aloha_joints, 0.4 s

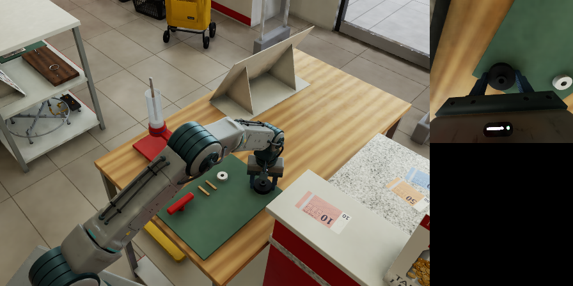R joints 30 59 8 68 -9 53 -35, 643 -280 21, 0 0 -100, -25 97 0, 58. Torso joints 564. Camera -179 -423 1044, 66 25 -71, 36 -93 0
[0.525, 1.038, 0.143, 1.190, -0.156, 0.922, -0.609, 0.53, 0.564]

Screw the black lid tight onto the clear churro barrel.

[0.550, 0.944, 0.201, 1.191, -0.191, 1.022, -0.795, 0.44, 0.565]
